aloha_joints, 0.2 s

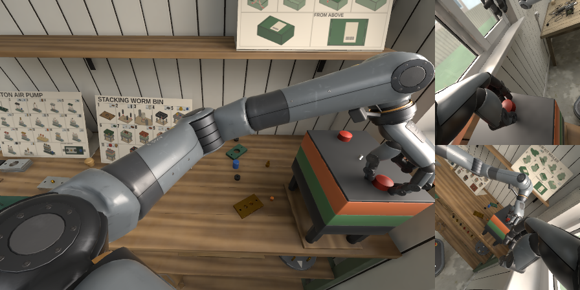R joints -35 78 91 136 132 -95 3, 290 -320 439, 1 0 -100, 77 64 1, 24, tips 16 26 124, 25 67 124, 6 67 125, -13 40 66. L joints 78 21 -45 87 97 -83 -29, 500 -152 301, -2 -1 -100, 28 96 -2, 28, tips 17 -24 123, 25 -67 125, 6 -70 124, -14 -43 56. Torso joints 702. Base. Head 30 42. Camera 122 42 614, 64 37 -67, 50 -87 0
[1.358, 0.370, -0.786, 1.517, 1.693, -1.445, -0.497, 0.29, 0.017, -0.024, 0.123, 0.025, -0.067, 0.125, 0.006, -0.070, 0.124, -0.014, -0.043, 0.056, -0.615, 1.358, 1.595, 2.382, 2.305, -1.651, 0.051, 0.25, 0.016, 0.026, 0.124, 0.025, 0.067, 0.124, 0.006, 0.067, 0.125, -0.013, 0.040, 0.066, 0.702, 0.000, 0.000, 0.000, 0.522, 0.733]

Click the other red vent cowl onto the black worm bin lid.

[1.399, 0.369, -0.754, 1.500, 1.718, -1.478, -0.481, 0.58, 0.017, -0.007, 0.123, 0.026, -0.082, 0.125, 0.006, -0.084, 0.124, -0.014, -0.042, 0.061, -0.615, 1.356, 1.596, 2.383, 2.305, -1.652, 0.051, 0.25, 0.017, 0.026, 0.124, 0.025, 0.068, 0.124, 0.006, 0.066, 0.125, -0.013, 0.040, 0.066, 0.702, 0.000, 0.000, 0.000, 0.522, 0.733]
